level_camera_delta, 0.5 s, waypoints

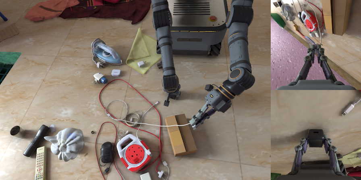R 108 890 543, 14 94 31, -91 0 42, 45. L 155 689 280, -67 61 -42, 72 67 -17, 6. Camera 915, -10 83 54, 99 12 0

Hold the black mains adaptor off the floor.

R489445482504515499491 L500500501500500500494
